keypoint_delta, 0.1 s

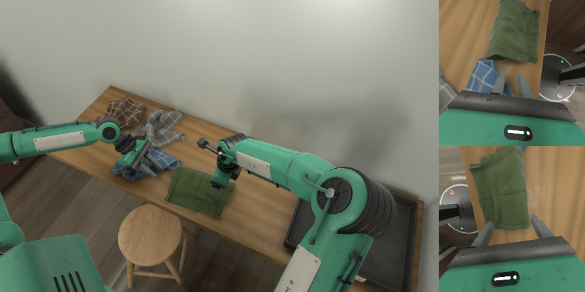R 0 842 484, -20 98 9, 36 -1 93, 84. L -217 879 548, 60 77 -23, -37 1 -93, 27. Base. Camera 927, 0 80 60, 100 0 0

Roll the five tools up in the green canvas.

R452504528527505483530506492 L500500500
